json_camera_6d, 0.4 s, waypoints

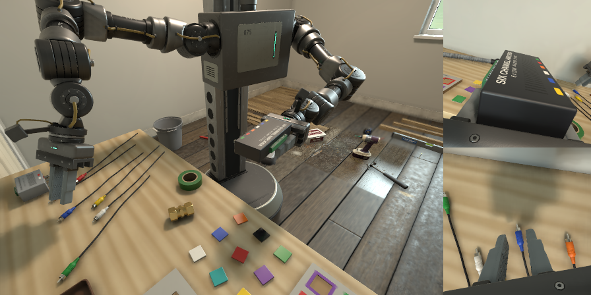R -349 106 480, -16 99 7, -93 -17 32, 25. L 97 -5 495, -62 43 -65, -78 -32 53, 60. Camera 389, -3 -85 -53
{"right": {"position": [-0.349, 0.106, 0.480], "rotation": [-0.331, 0.013, -0.943, -0.930, -0.171, 0.324], "gripper": 0.025}, "left": {"position": [0.097, -0.005, 0.495], "rotation": [-0.023, -0.841, -0.540, -0.782, -0.322, 0.534], "gripper": 0.060}}

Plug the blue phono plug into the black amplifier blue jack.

{"right": {"position": [-0.347, 0.137, 0.499], "rotation": [-0.324, 0.015, -0.946, -0.934, -0.166, 0.318], "gripper": 0.025}, "left": {"position": [0.097, -0.006, 0.495], "rotation": [-0.022, -0.843, -0.538, -0.783, -0.320, 0.533], "gripper": 0.050}}
